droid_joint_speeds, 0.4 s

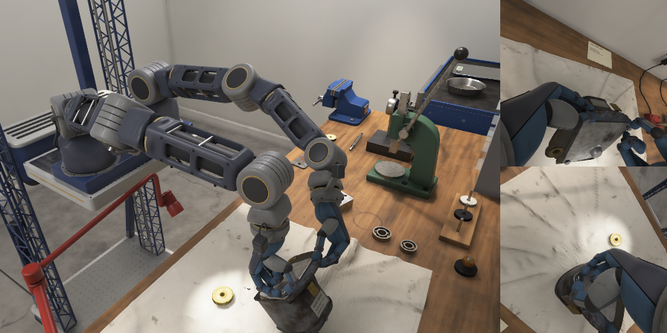R joints 23 70 49 38 130 -76 2, 913 -261 149, 71 1 -71, -70 -10 -70, 7, tips 15 26 90, 15 53 92, 6 37 59, -8 34 54. L joints 4 77 51 42 -8 37 60, 926 -160 155, -6 -96 -28, -74 -14 66, 0, tips 14 -34 104, 18 -45 105, 5 -46 105, -9 -46 102. Torso joints 625. Camera 1123 -674 704, -48 70 -54, 83 56 -1

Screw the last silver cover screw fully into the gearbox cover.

[-0.08, -0.40, -0.50, 1.06, -1.06, 0.65, -0.44, 0.92, 0.000, 0.000, 0.000, 0.000, 0.000, 0.000, -0.001, 0.000, 0.003, 0.000, 0.000, 0.003, 0.00, 0.00, 0.00, 0.00, 0.00, 0.00, 0.00, 1.00, 0.000, 0.000, 0.000, 0.000, 0.000, 0.000, 0.000, 0.000, 0.000, 0.000, 0.000, 0.000, 0.000]
